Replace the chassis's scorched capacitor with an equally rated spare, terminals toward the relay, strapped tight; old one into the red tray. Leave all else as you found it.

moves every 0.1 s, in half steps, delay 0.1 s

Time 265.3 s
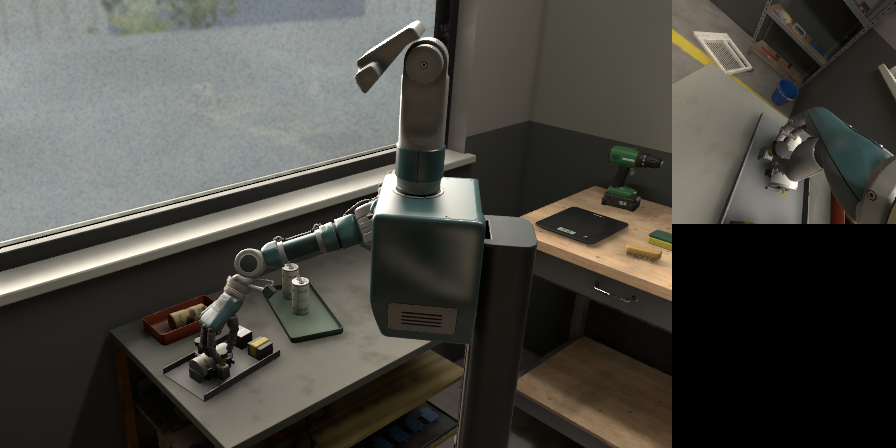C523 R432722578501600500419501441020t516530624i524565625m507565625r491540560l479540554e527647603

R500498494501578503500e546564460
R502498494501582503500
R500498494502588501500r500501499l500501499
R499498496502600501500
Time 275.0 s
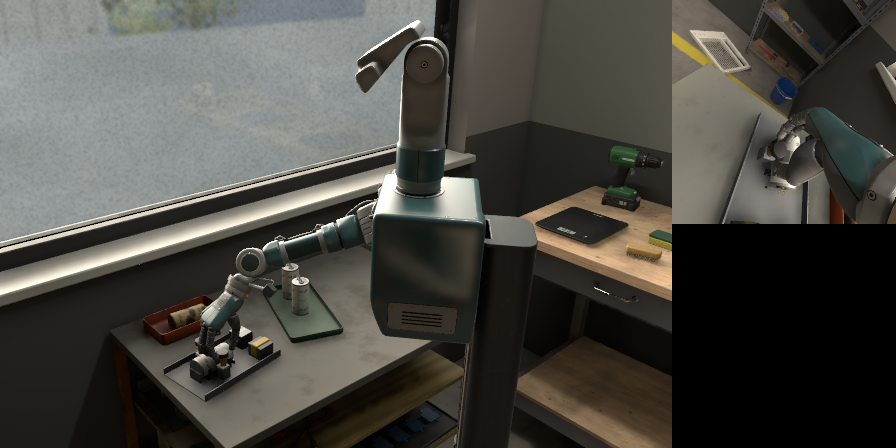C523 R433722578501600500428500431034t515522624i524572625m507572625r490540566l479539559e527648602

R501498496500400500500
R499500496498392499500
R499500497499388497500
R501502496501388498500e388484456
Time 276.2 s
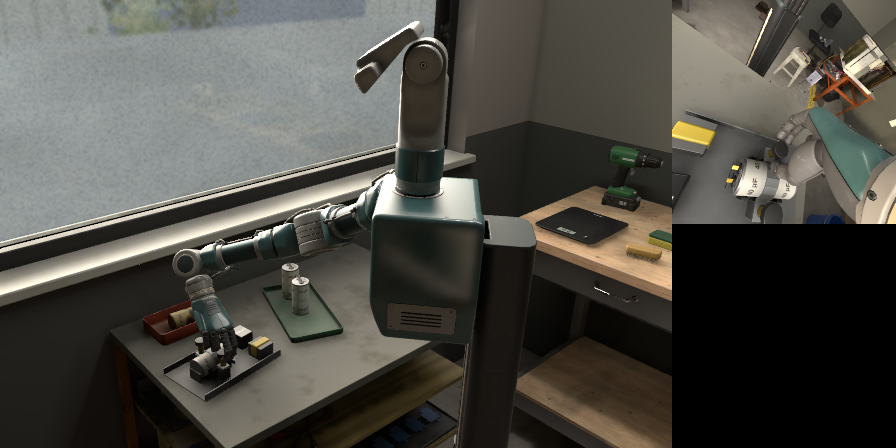C523 R432723578500600499559499419034t515522624i524572625m507572625r490540566l479539559e490648587

R503498499502508501500t500508501i500491500m500491500
R504498499502520501500t500511500i500488500m500488500
R504498499500536500500t500504500i500497500m499499500
R503498499500554500500t501503498i499501499m499499498r500500499e539502523
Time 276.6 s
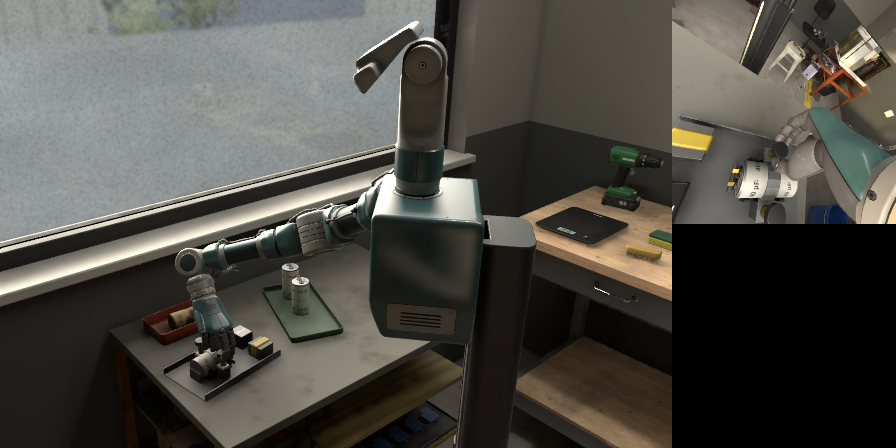C523 R432722578500600500550500414021t514528625i525564626m507565626r490540566l479539559e492648588

R503500499501580503500t502509497i498499498m499497497r500500497l500501498
R503500499501600503500t502512496i499496498m500494497l501500497
R503498499499610502500i499495498r500500497l501501497
R503498497499610502500t501511497i499493498m500494498r500500497l501501498e599492539
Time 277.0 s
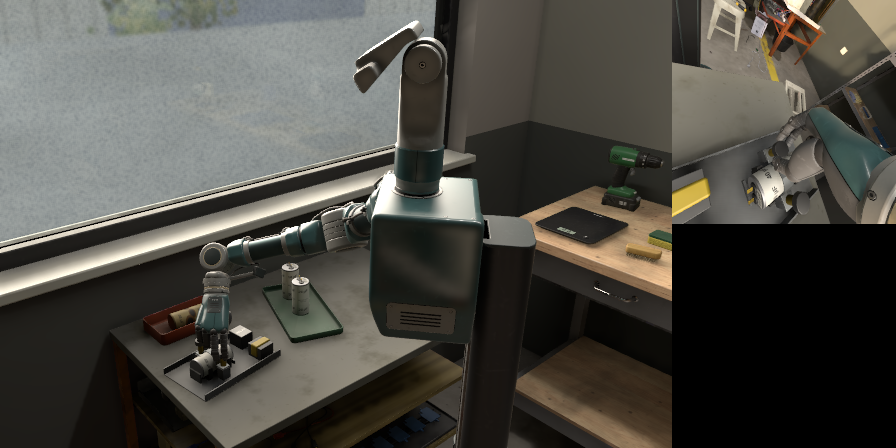C523 R432723578500600500490500401020t515530623i524566625m506565624r490540563l479539557e506650595

R503498497501602503500i499493499r500500497l500500498
R503498497501594503500r500500497l500500498
R501498498501586503500r500500497l500500498
R501498496499576502500e541492509
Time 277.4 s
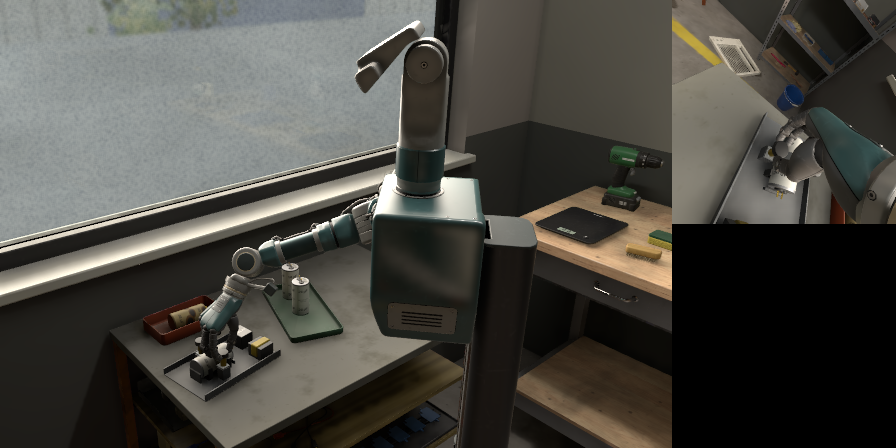C523 R433723578501600500425501434020t514530624i524565625m506565625r490540560l479540554e524647602

R502498494499572502500r500501498l500501498e540520492
R500498492501574503500e544556466
R500498494502578501500e542578446
R500498494500582500500m500495499r499501498l500501499
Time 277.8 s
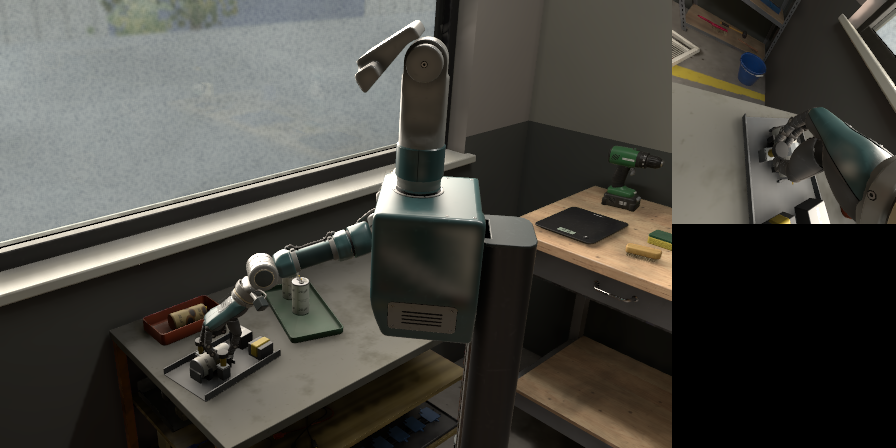C523 R433723578500600500401500483020t514529624i524564625m506564625r490541558l478541552e534651601

R499498496501592503500
R499498496501604503500
R499498496502612501500
R499498496502612501500
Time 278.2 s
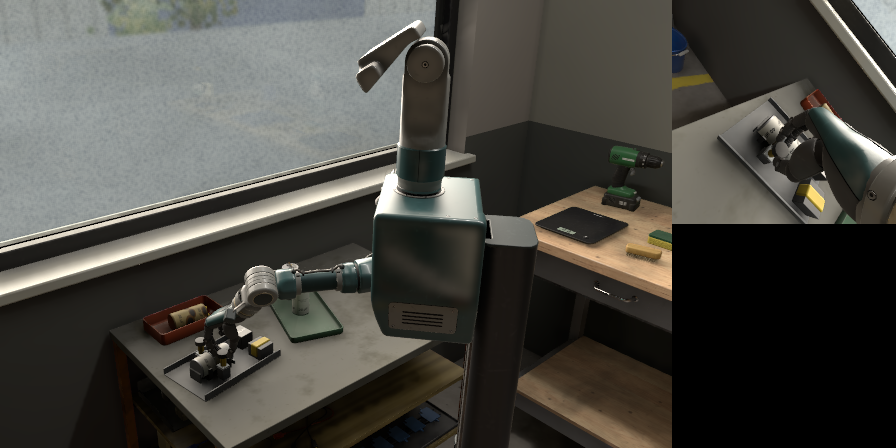C523 R433723578500600499414500552020t514529624i524564625m506564625r490542556l478542551e538669584

R499496497502612501500
R499496497502612501500e414536402
R499498497501612498500
R499498496501610498500e398500432
